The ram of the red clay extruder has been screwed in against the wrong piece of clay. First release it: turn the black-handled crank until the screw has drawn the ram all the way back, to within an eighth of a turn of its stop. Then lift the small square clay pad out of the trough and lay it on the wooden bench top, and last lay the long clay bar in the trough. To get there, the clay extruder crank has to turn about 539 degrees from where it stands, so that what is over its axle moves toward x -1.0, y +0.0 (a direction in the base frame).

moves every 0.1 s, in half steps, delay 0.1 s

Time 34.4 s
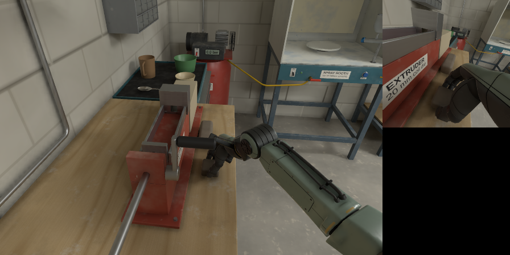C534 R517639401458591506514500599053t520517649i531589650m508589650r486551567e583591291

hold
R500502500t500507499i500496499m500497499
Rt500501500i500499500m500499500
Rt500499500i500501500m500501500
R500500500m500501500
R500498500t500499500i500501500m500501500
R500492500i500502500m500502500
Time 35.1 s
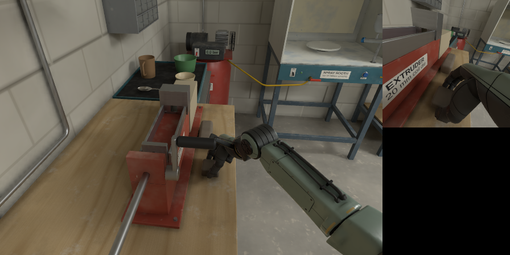C534 R517639401458591506514500599057t520515649i531591650m508591650r486551567e583591292

R504476499t500496500i500506500m500505500r500500501
R508456500t500493500i500510500m500510500r500498506
R514434501t500491500i500512500m500512500r500499507
R519418508t500490500i500512500m500512500r500500508
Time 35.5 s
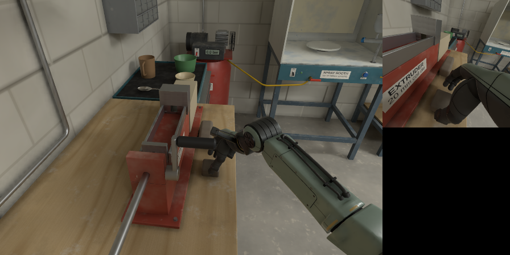C534 R519629401458591506514500599073t520508649i531600650m508600650r486549572e583591291

R517422534500498502500t500490500i500511500m500511500r501499507
R513436562499498504500t500490500i500511500m500511500
R508464586499498504500t500489500i500510500m500511500
R504490597501498504500t500490499i500510499m500511500r500500501
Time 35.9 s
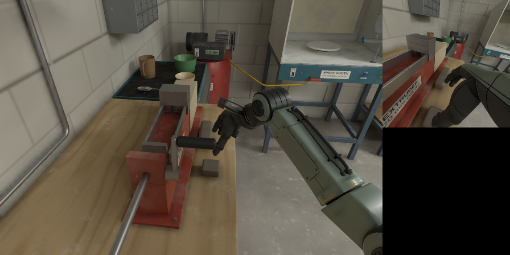C534 R522616413456590505513500599101t520495649i531615650m509615650r487548579e581587303

R503502601501500506500t500492499i500507500m500511500
R501506600503500507500
R502506595503500505500i500504499
R502506586503500505500
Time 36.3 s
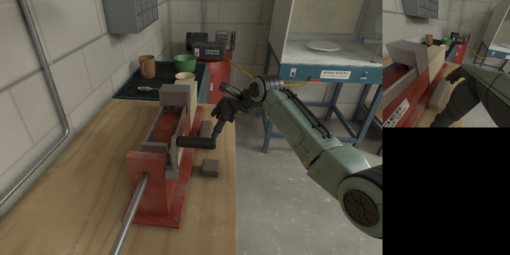C534 R522617434452588505512501599115t520487648i531622650m509625650r487549579e578578320

R500504567
R501502545502500502500
R501500523
hold
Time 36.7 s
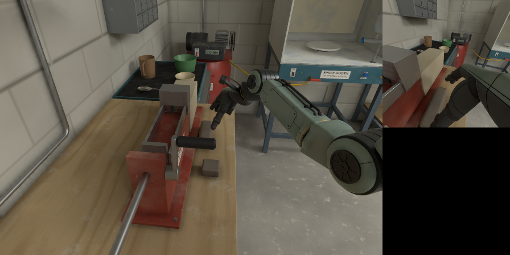C534 R522617446450587505511500599115t520487648i531621650m509625650r487549579e577571330

hold
hold
hold
Rt500496499i500510497m499502499r500500502
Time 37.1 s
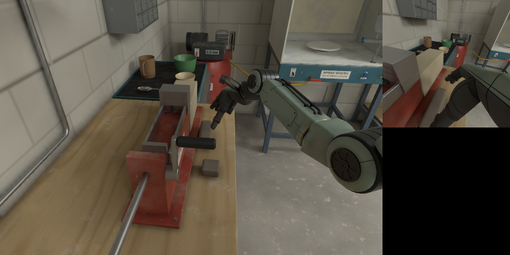C534 R522617445450587506511500599115t520487648i531621650m509625650r487549579e577571329

Rt500486493i499519491m499511494r499501515
Rt500477487i497528482m498520487r497530547
Rt499476482i497526480m498521484r494582550
Rt503482485m498519484r496601525
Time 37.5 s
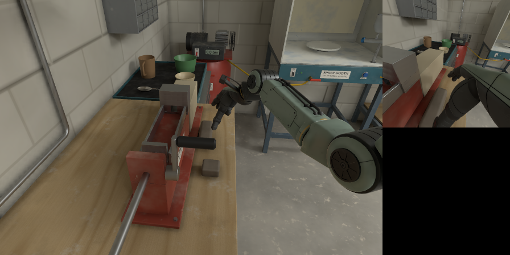C534 R522617445450587506511500599115t519466636i528647636m507644638r484577628e577571329

Rt501490490i499508490m499512489r501570499
Rt500496496r503528491
Rt498499498r502513493
R498502500t499502500i500498502m499498502r500505499
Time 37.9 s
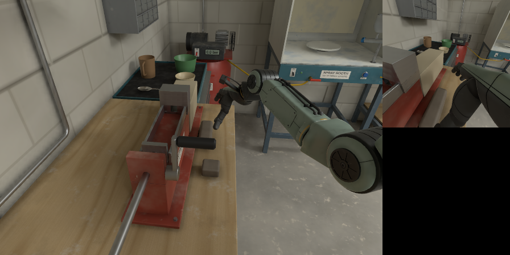C534 R522618445450587506511500599115t520456626i527655626m506655627r484650626e577571329

R491516502t500506504i500496505m499495505r500499503
R483532503i500495505m500495505r500496504
R477540503t500505505i500495505m500495505r500495504
R474544505t500504505i500494505m500495504r500495504
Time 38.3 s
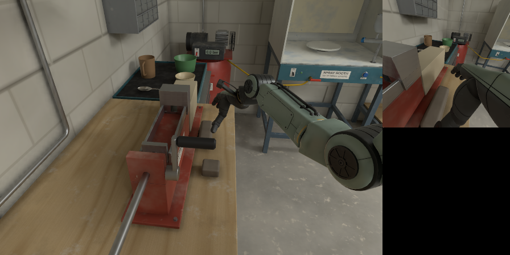C534 R519624446450587505511500599115t520462630i527650632m505650633r484649629e575569331

R475546503t500503505i500494505m500494505r500496504
R477546503t500504504i500494504m500495504r500496504
R479536504t500504502i500495504m500495504r500496504
R484528501t500503502i500495504m500495504r500495504
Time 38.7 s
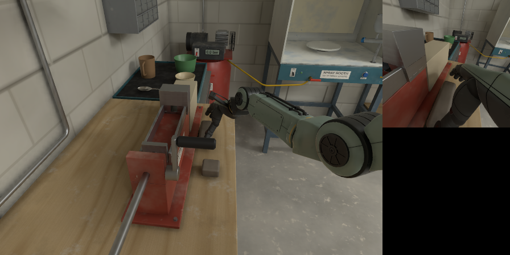C534 R514632447450587505511500599115t520466635i527643637m505644638r484645633e572566334

R492514500t500502501m500495504r500495504
Rt500501501i500495504m500495504r499494504
R502498500t500502500i500495503m500495503r499495504
Rt500504502i500495504m500495504r500495504
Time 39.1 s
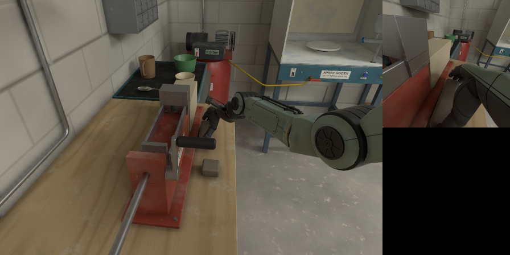C534 R512635447450587506511500599115t520470637i527637642m505637643r484637639e571564336

Rt500505503i500495503m500495503r500495503
Rt500505503i500495503m500495503r500493503
Rt500505503i500497501m500494503r500494503
Rt500499500i500499500m500495503r500498501
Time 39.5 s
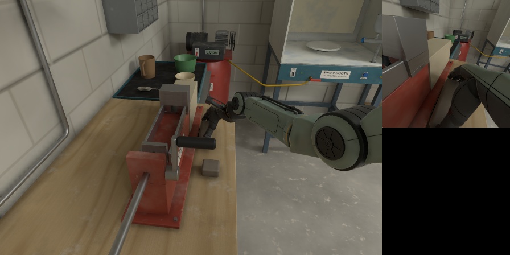C534 R513635447450587506511500599115t520474640i527633645m505632647r484631643e571564335

Rt500506502i500495502m500498500
Rt499514504i500491503m500497499r500497501
Rt499522506i500488504m500495499
Rt499519505i500487504m500493501r500496501
Rt498516504m500491501r500494502
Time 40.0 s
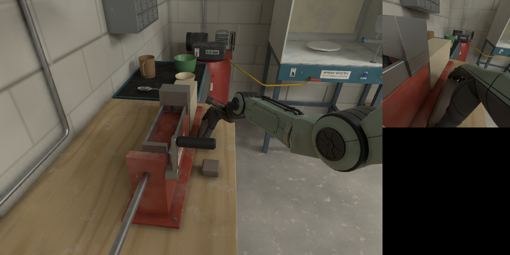C534 R513635446450587506511500599115t521479642i527634644m505633646r484632643e571564335

Ri500484505
R498496502r501494502
R498476502
R498450500
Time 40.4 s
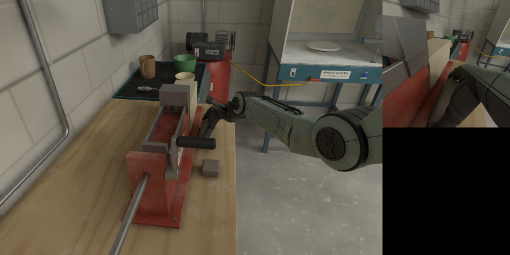C534 R513634447450587505511500599115t520479643i527633644m505633646r483632643e571565335

R501424494
R505408487t497515504m501491502r501493502
R507410475
R508424463500500500500
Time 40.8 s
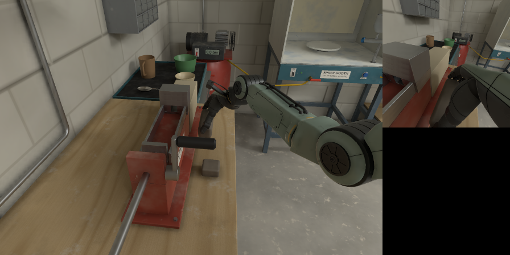C534 R513617444450587506512500599115t520478643i527633645m505633646r484632643e573570329

R509436449
R511436439500500500500
R515436430
R516434426t499515503
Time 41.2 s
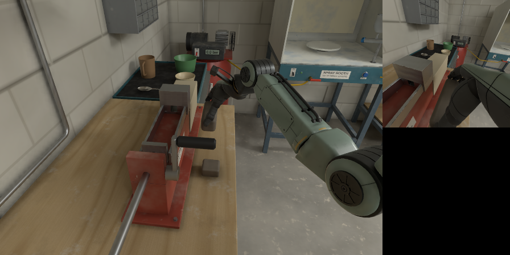C534 R516604431451587507513499599115t519478643i527633645m505632647r484632643e575578319

R514434425498500502500
R508434424
R495436427
R466442438
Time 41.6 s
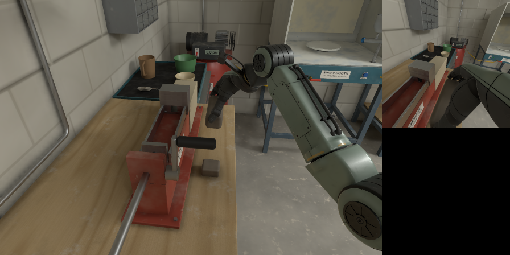C534 R517590415450586507514500599115t520479643i527633645m505633647r484632643e577583311

R441452453
R417470476t498513503i500484505
R405486496
R401496505
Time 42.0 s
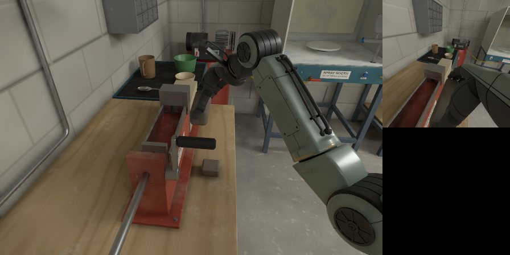C534 R501584409450587506513500599115t520479643i527633645m505633647r484632643e569580312

R404498508500500500500
R410502508
R423508506
R452520504
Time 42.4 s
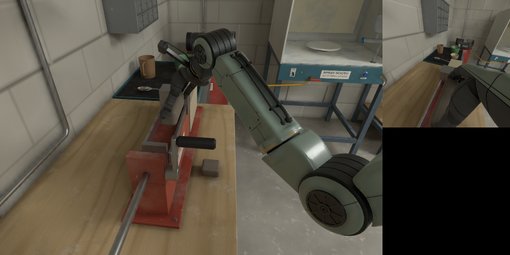C534 R481586411451587506513501599115t520478643i527633645m505633647r484632643e558574315

R479526502
R496516499
R502500498t497512503i500483505
hold
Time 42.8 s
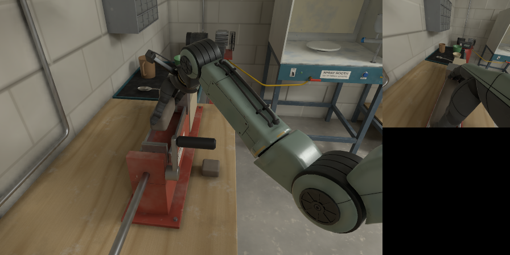C534 R478590411450587506513500599115t520478643i527633645m505633647r484632643e557574315

hold
hold
hold
hold
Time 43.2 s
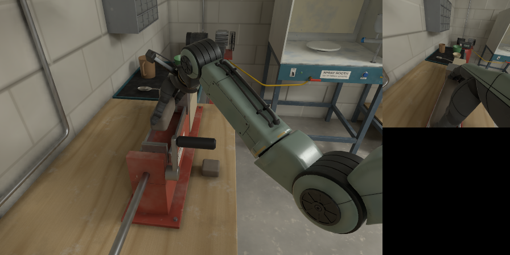C534 R478590411450587506513500599115t519478643i527633645m505632647r484632643e557574315

R504494499
Rt499512503
hold
hold
R502512498
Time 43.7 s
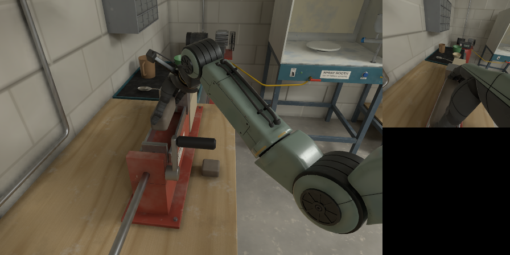C534 R478590411450587506513500599115t519478643i527633645m505632647r484632643e557574315

R502530498
R502540498
R502540498
R502536498
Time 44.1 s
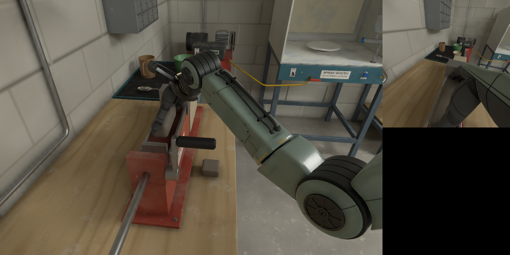C534 R478597411450587506513500599115t520478643i527633645m505632647r484632643e558575313

R502526498
R502510500
R502500498
hold
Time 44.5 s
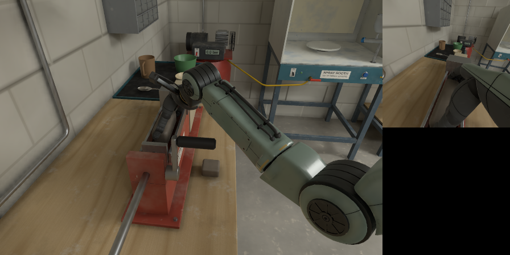C534 R478602411450586506513500599115t520478643i527633645m505632647r484632643e559576312

hold
R500502498t498509502i500487504m500493501r500495502
Rt500503501i500496502m500498501r500498501
Rt500499500i500501500m500501500r500501500
R500500500t500499499m500501499
R500498500t500499499i500500499r500501499
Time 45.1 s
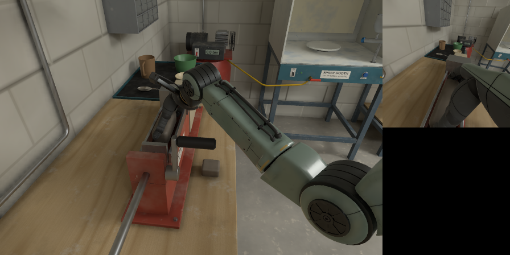C534 R478602411450587506513500599115t520476642i527635644m505634646r484633643e559576312

R500494500t499499499i500500499m500501499
R500478500t500498499i500502498m500503498r500503497
R502458500t506493495i500507495m500508494r500508494
R504436499t500491495i500509493m500510492r500506494
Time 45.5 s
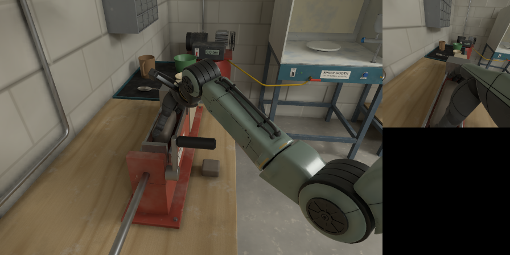C534 R478598411450587506513500599115t521473640i527637642m505637643r484637640e559576313

R509420498t499493495i500508493m500509492r500507494
R528418496500500502500t496497498i500505496m500505496r500507495
R548424494501500504500
R569436492501500506500r500503498
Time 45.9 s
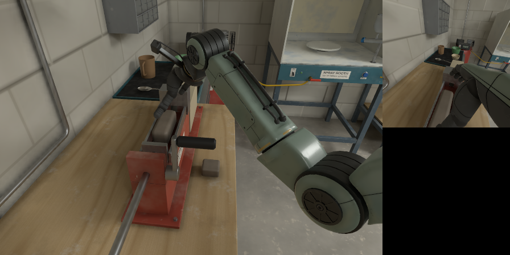C534 R484580410449586507514500599115t520466636i527645635m505646636r484646633e559575315

R582448491501498506500
R580458488501498506500
R572464491499500506500
R555474493499500506500
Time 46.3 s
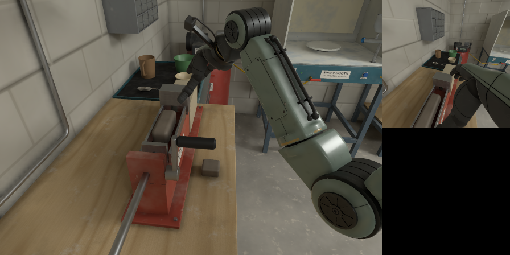C534 R501570408445583508513500599115t519466636i527646635m505646636r484646632e567578315

R538482496
R521492498
R506498499
hold
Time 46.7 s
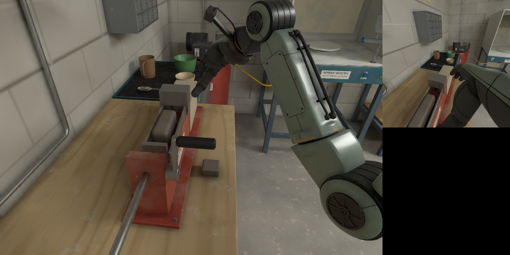C534 R506567407443582508513500599115t519466636i527646635m505646636r484646632e570579315

hold
hold
hold
hold
